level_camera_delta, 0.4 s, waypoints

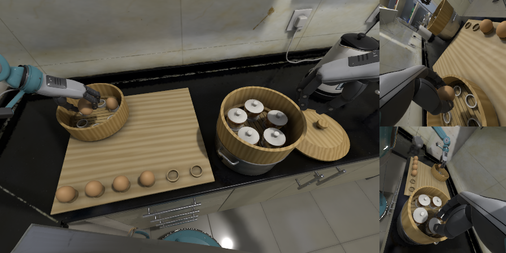R 282 285 260, 0 100 1, -88 0 47, 18, tips 15 30 124, 21 64 125, 4 63 125. L -333 396 360, -12 97 22, -94 -3 -35, 36, tips 15 -23 124, 21 -73 125, 4 -74 125. Base. Head 6 54. Camera 534, 0 81 58, 100 0 0

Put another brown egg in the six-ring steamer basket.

R500500500500500500499t501500500i500500500m500499500 L451515547545471521486t501486497i500510498m500504499 B500500500
